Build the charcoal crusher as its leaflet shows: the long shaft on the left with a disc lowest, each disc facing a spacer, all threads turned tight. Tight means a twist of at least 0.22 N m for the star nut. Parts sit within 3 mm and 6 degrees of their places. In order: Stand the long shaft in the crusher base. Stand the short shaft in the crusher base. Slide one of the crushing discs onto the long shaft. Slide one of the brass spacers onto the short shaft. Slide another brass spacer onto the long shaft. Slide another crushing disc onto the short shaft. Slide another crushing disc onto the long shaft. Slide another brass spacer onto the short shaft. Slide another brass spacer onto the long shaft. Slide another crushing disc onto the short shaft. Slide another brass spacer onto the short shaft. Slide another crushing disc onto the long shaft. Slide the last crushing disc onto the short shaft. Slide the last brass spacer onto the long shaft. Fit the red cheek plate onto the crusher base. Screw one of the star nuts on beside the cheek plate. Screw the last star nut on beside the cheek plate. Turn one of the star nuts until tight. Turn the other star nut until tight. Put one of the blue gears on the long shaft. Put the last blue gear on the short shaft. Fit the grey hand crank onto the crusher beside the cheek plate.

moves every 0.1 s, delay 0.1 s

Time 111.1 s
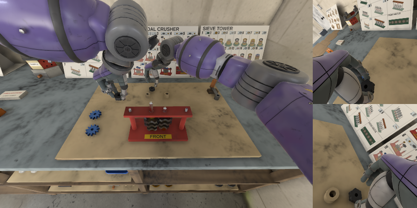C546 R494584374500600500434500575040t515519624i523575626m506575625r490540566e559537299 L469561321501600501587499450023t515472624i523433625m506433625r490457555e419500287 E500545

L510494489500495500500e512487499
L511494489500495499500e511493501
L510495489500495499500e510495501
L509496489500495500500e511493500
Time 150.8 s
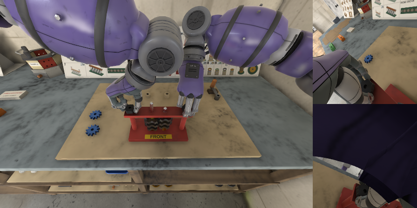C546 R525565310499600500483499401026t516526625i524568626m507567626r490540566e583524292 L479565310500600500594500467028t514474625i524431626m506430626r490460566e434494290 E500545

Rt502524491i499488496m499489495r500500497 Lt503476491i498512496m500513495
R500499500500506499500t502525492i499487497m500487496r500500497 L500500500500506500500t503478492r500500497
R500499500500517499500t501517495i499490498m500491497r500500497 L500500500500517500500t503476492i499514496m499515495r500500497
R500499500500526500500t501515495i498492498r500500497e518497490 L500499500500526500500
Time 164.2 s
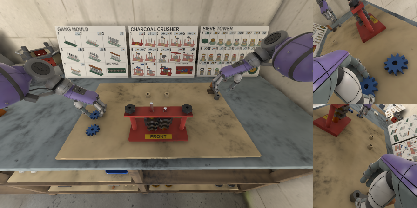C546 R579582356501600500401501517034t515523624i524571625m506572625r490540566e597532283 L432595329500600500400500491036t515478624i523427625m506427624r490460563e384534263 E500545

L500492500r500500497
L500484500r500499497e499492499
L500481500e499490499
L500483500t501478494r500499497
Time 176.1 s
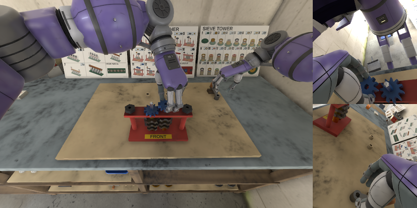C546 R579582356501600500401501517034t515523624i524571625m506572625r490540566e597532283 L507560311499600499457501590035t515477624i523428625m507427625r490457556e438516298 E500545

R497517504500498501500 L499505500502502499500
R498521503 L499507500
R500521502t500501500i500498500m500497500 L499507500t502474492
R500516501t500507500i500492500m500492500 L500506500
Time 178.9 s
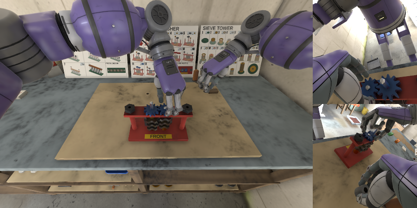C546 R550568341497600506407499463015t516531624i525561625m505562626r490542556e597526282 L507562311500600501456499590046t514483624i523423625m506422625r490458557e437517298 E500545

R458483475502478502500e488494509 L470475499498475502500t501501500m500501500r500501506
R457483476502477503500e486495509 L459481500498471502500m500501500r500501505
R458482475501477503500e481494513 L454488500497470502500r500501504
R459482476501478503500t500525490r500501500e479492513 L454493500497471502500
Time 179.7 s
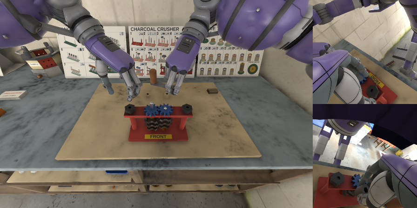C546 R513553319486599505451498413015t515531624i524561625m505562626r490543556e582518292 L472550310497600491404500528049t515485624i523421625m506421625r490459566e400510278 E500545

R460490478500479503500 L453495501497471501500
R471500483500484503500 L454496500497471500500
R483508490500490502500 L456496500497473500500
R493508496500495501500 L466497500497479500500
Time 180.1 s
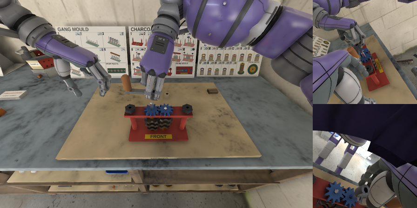C546 R498551311482598501477497403015t515532624i524561625m505562626r490543556e569518297 L452549310503599486401501484049t515485624i523421625m506421625r490459566e385514261 E500545

L476498500498485500500
L488499500499492500500
L497499500
hold
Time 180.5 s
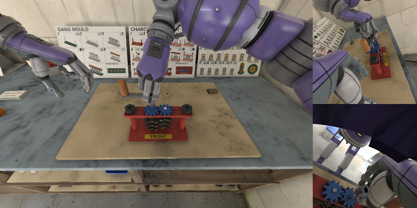C546 R497552310481598501480497402015t515532624i524561625m505562626r490543556e567519297 L443548310506598484406500465049t515485624i523421625m506421625r490459566e380517251 E500545

hold
R500502501499496502500
R500504501499492503500
R500504501500494502500t502525490m500485492
R500502500
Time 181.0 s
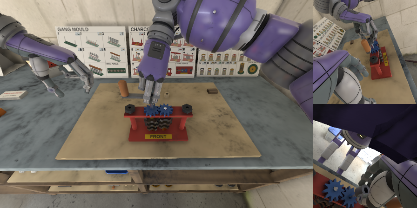C546 R497553311479598499486495401015t515532624i524561625m505562626r490543556e566520298 L443548310506599484406500466049t515485624i523421625m506421625r490459566e380517251 E500545

R500505500 L500500500
R500510500
R500513500
R500513500
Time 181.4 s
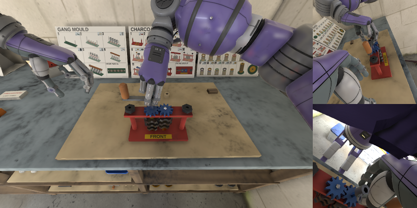C546 R497556311479598499487496401015t515531624i525561625m506562626r490543556e566522298 L443548310506599484406500466049t515485624i523421625m506421625r490459566e380517252 E500545

R500512500
R500509500
R500505500e501500500
Re501497500 Le500497499
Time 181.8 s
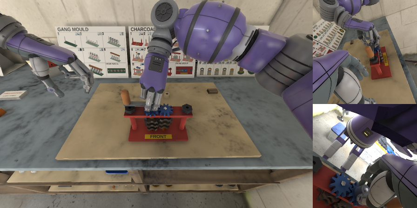C546 R497561311479598499487496401015t515531624i525561625m506562626r490543556e566525298 L443548310506599484406500466049t515485624i523421625m506421625r490459566e380517251 E500545

hold
R501500500
Rt501519494i497490497m500488495
Rt500507498i499496499m500496498
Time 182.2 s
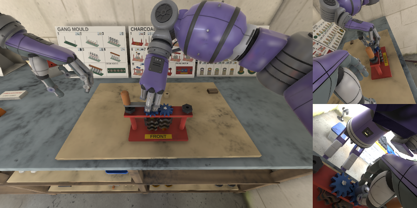C546 R497561311479598499487496401015t515531624i525561625m506562626r490543556e566524298 L443547310506599484406500466049t515485624i523421625m506421625r490459566e380516251 E500545

Rt500499500i500501500m500501500
R500500500t500499500i501501500m500501500
Rt500499500i500502500m500502500
Rt500498500i500502500m500502500
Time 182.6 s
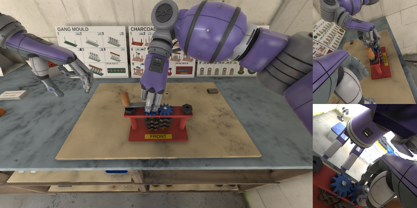C546 R497561311479598499487496401019t515529624i524562625m506564626r490543556e566524298 L443547310506599484406500466049t515485624i523421625m506421625r490459566e380516251 E500545

R500498500t500495500i500506500m500506499r500499501
R502488500500502499500t500493500i500507500m500507499r500498505
R505479500500507498500t500495500r500497507
R517480500500516497500i499503500m501502500r500498507
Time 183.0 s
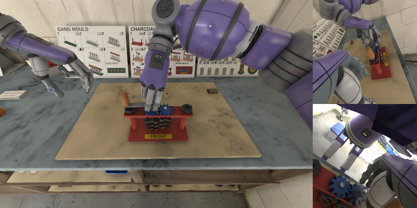C546 R497558311480598499485496401031t515524624i525569625m506570625r490542559e567523298 L443547310506599484406500466049t515485624i523421625m506421625r490459566e380516251 E500545

R530486499499525495500r500499505e539489486
R536490499498529494500e545491482
R537493499497530494500e545494477
R537496500496531494500r500500501e543497475
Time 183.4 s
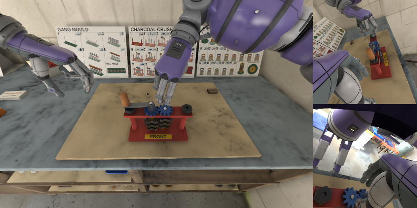C546 R510552310488599504449497414034t515522624i524571625m507571625r490540565e581519292 L443548310506598484406500466049t515485624i523421625m506421625r490459566e380516251 E500545

R537496501496530495500e539495473
R538497501496530495500
R538497500495530496500
R538497501494530496500
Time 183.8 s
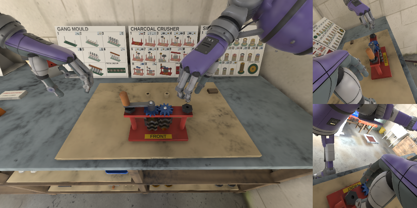C546 R527550310497600501416498447034t515522624i524571625m507571625r490540566e598517280 L443547310506599484406500466049t515485624i523421625m506421625r490459566e380516251 E500545

R537497501494529497500
R538496501494529498500e526500467
R538497501494530498500
R538497501493530499500
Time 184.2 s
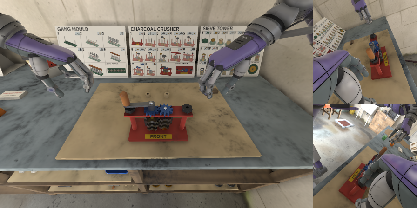C546 R544549311499600492401498489034t515522624i524571625m507571625r490540566e611518266 L443548310506599484406500466049t515485624i523421625m506421625r490459566e380517251 E500545

R537497501493529499500
R532497501495524500500
R525498500496518500500
R513499500498510500500
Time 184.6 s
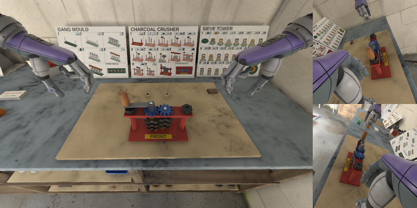C546 R559548311495599484404499529034t515522624i524571625m507571625r490540566e619520253 L443548310506599484406500466049t515485624i523421625m506421625r490459566e380517251 E500545

hold
hold
hold
hold
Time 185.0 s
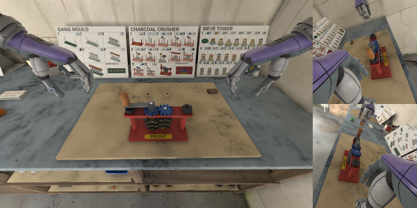C546 R561548310494598484406500535034t515522624i524571625m507571625r490540566e620521250 L443548310506599484406500466049t515485624i523421625m506421625r490459566e380516251 E500545

hold
hold
hold
hold
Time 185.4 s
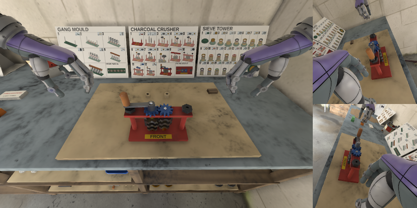C546 R561548310494598484406500534034t515522624i524571625m507571625r490540566e620521251 L443548310506599484406500466049t515485624i523421625m506421625r490459566e380516251 E500545

hold
hold
hold
hold
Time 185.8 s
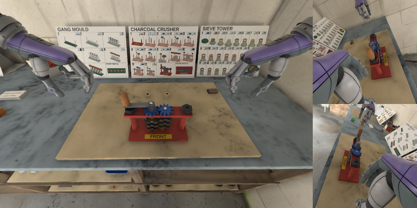C546 R561548310494598484406500534034t515522624i524571625m507571625r490540566e620521251 L443548310506599484406500466049t515485624i523421625m506421625r490459566e380516251 E500545

done
